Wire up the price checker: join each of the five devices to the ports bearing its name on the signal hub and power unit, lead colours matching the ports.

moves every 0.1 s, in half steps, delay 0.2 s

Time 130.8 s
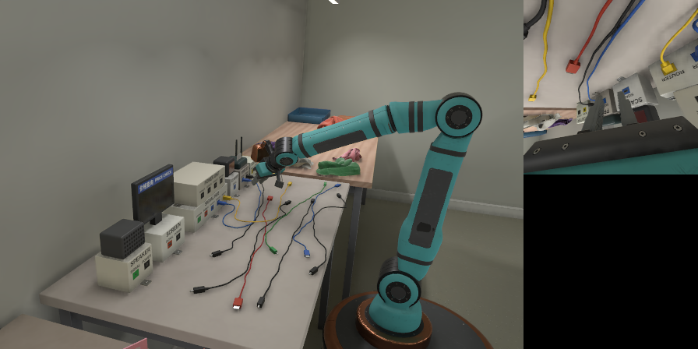C518 R500628625458571557419500441025

R557502567500544500500
R558502567501544498500
R557502566499544497500
R558500565499546498500
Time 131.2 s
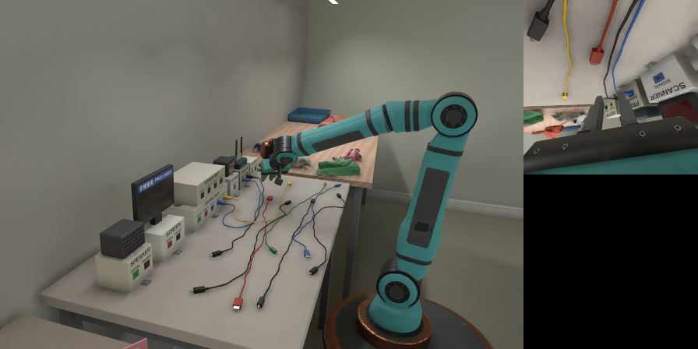C518 R510628637475571566406499465025

R557500564500546498500
R559502566500546500500
R557500565500544500500
R555500563500544500500
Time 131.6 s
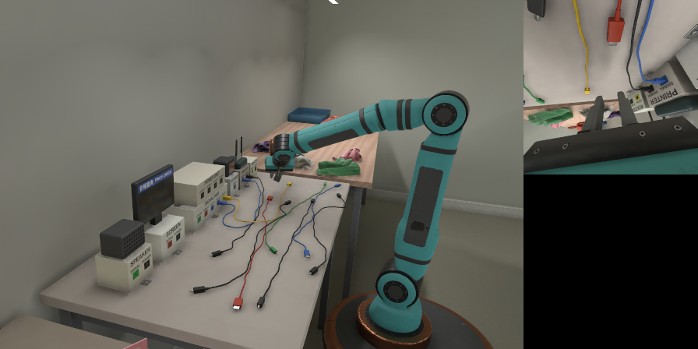C518 R520629648494571570400500492025

R551502555500540498500
R544500547500534498500
R533502535500524498500
R522500522500516500500
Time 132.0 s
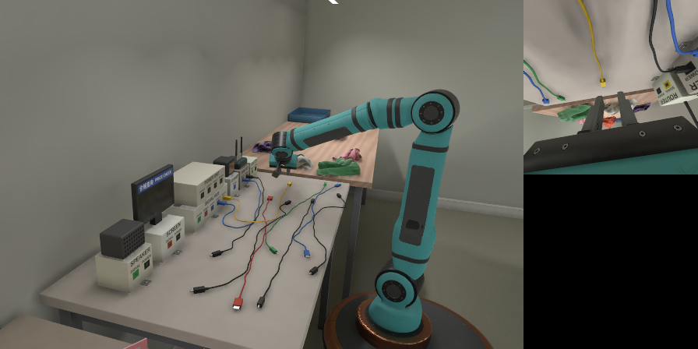C518 R529629660512571569402499518025

R511498509500510500500
R505498503
hold
hold
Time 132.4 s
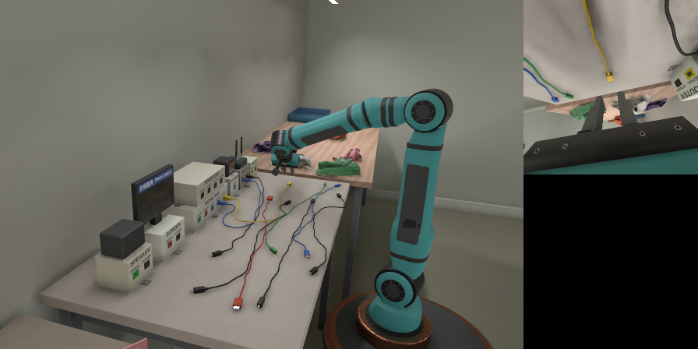C518 R534629665521571567404500530025

hold
hold
R501498497
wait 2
R502510508
R506524519500498500500
R510546537
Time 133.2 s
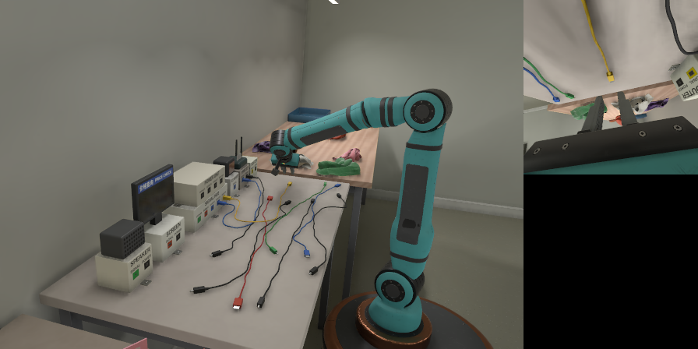C518 R534629665522571567405500530025

R515560548502496499500
R514564546
R511560534
R506544521
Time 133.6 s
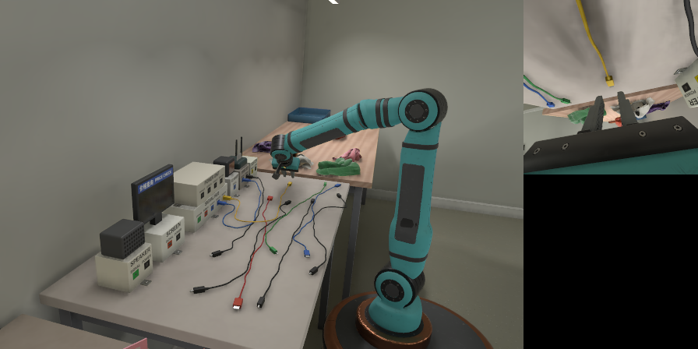C518 R535636670521571567404500529025

R505528511
R503514503
hold
hold
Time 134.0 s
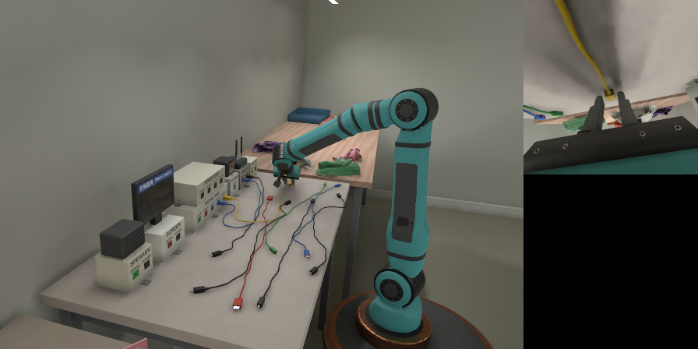C518 R536646675520571568404500528025

hold
R502498499500500500475
hold
hold
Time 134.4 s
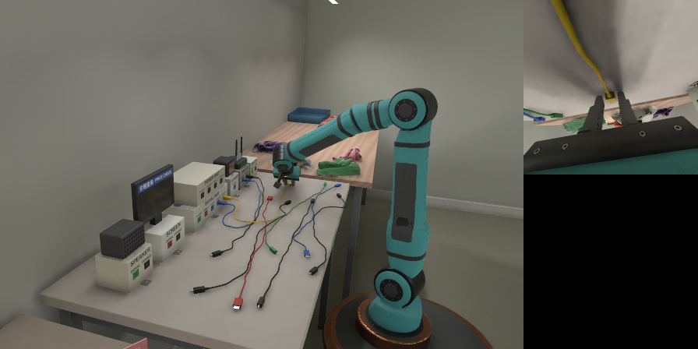C518 R536646675520571568404500528025

hold
R502496499
R499486498500498500500
R499474496500494500500
R499460496501486502500
R498452494501474502500
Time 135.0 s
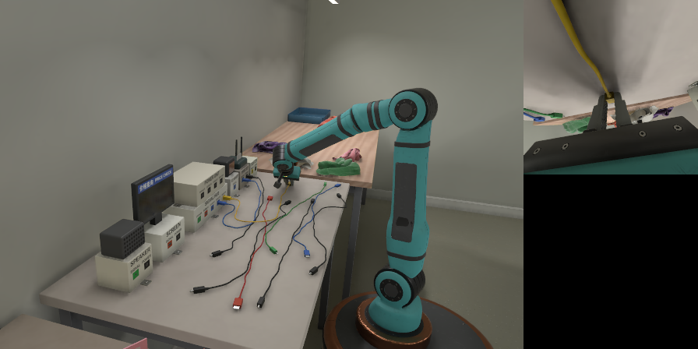C518 R536646675520571568404500528014

R499448496501464502500
R497448495500458500500
R492454499500454500500
R486462501500454500500
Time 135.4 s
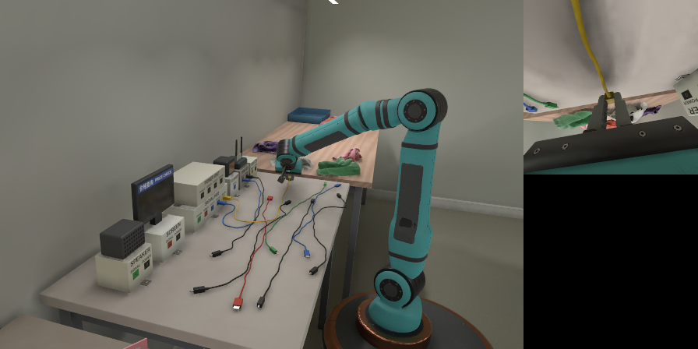C518 R536639675511571570401500515014

R482470506500454500500
R475480511502454502500
R472488517502454502500
R466496518500454502500
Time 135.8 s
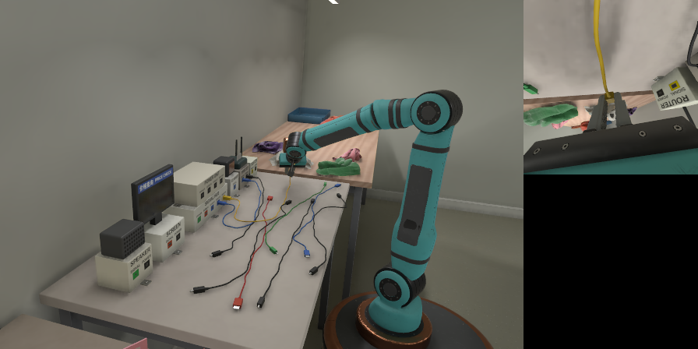C518 R534632675492571570401500487014

R463500521500454500500
R460502522500454500500
R462504523502456501500
R464504522502458501500
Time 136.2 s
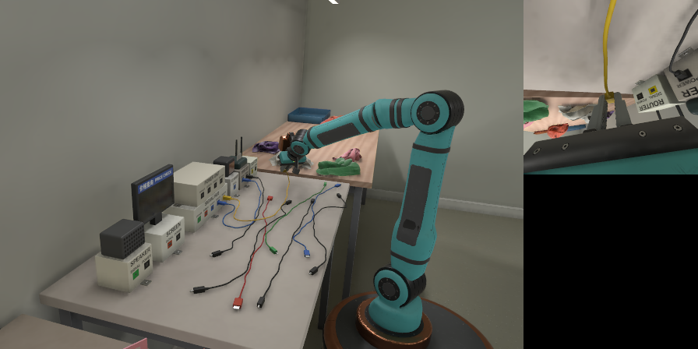C518 R528631678472571565408500460014

R467504520502460501500
R467502519500460500500
R466504517500460500500
R461506516500458500500
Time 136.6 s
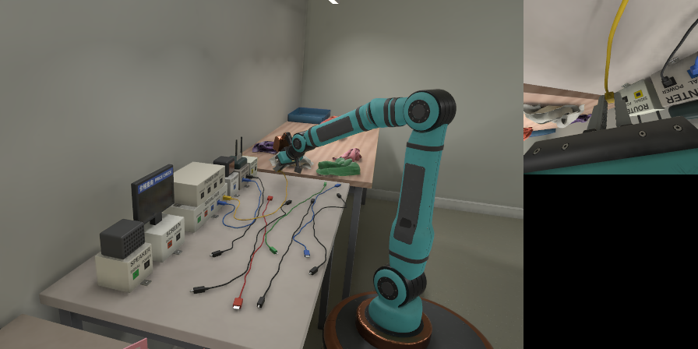C518 R521632682456571556421500438014

R459508516501454501500
R458512513501454502500
R461514512500454503500
R462514508499458503500
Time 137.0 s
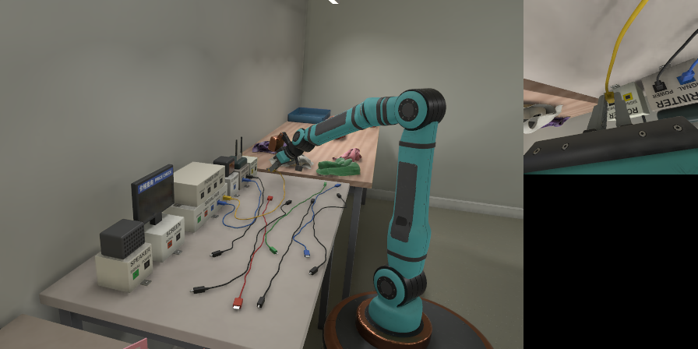C518 R515634686444571543439500420014

R465512508501464502500
R464510508500472500500
R466508506500478500500
R470504505
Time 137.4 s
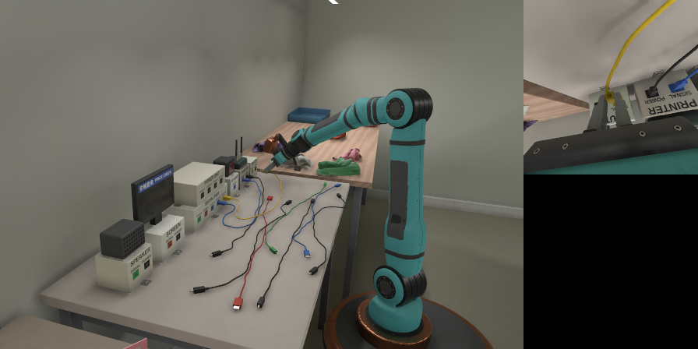C518 R508637688434570527462500408014

R480500503
R490496501
hold
hold
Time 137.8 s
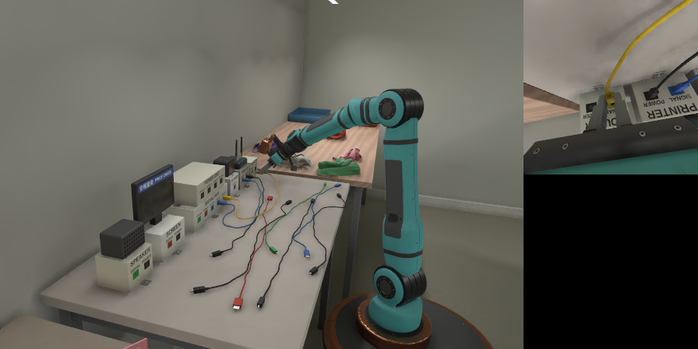C518 R502638689432571521471500404014

hold
R498498499
R496498499
R492496500
R490496501
